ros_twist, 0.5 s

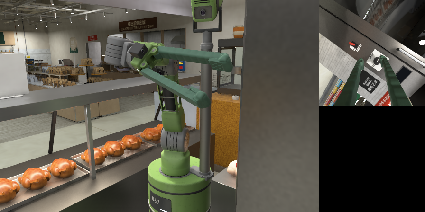R 567 503 1679, 4 98 -19, -65 17 74, 70. Camera 1013 771 1746, -71 -66 -23, -68 73 -2

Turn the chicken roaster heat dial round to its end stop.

twist: {linear: {x: 0.014, y: 0.101, z: 0.040}, angular: {x: 0.31, y: -0.10, z: 0.11}}
gripper: {position: 0.070}
